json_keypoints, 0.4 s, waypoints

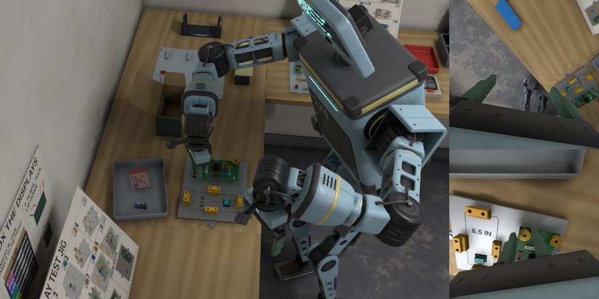R 507 -104 50, 0 0 -100, -1 -100 0, 30. L 512 361 306, 0 0 -100, 17 -98 0, 110. Base. Camera 958 1077 1430, -30 -64 -71, -93 38 5
{"right": {"points": [507.3, -104.3, 170.5, 507.6, -79.4, 50.4, 506.9, -129.5, 50.5]}, "left": {"points": [512.5, 361.3, 426.1, 523.5, 296.8, 306.3, 501.1, 424.9, 305.8]}, "base": [0.0, 0.0, 0.000]}

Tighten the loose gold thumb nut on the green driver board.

{"right": {"points": [507.2, -104.2, 170.3, 496.6, -81.9, 50.3, 518.1, -127.2, 50.4]}, "left": {"points": [512.4, 361.3, 426.1, 523.5, 296.8, 306.4, 501.0, 424.9, 305.9]}, "base": [0.0, 0.1, 0.000]}
